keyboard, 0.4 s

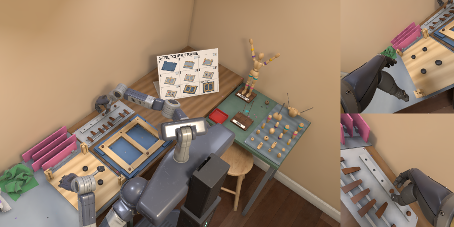R -276 1527 1303, 0 100 0, -95 1 32, 24, tips 15 27 125, 24 66 125, 7 67 125, -10 40 66, -21 39 60. L -304 1368 698, 0 100 0, 76 0 -64, 96, tips 15 12 123, 21 -106 124, 4 -106 125, -13 -107 122, -28 -104 102. Base. Camera 1571, 7 76 65, 100 -9 0

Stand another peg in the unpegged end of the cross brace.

R> f19 s1 j1 x1
